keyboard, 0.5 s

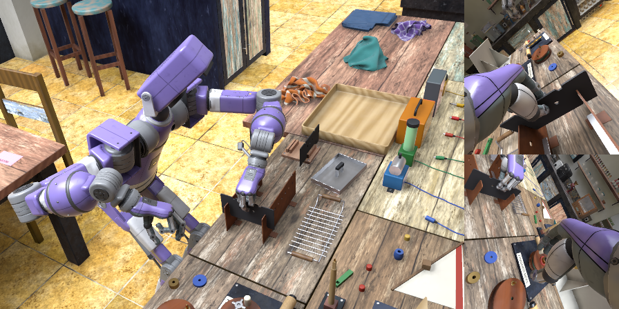R -246 910 866, 16 95 -28, 98 -11 17, 42, tips 15 18 125, 24 75 126, 6 75 125, -10 40 66. L -31 1029 1097, -2 99 -10, 47 10 88, 0, tips 15 -38 124, 24 -50 125, 8 -50 125, -10 -36 63. Base. Camera 1153, -5 60 80, 100 8 0

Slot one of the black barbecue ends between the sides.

L> f25 s1
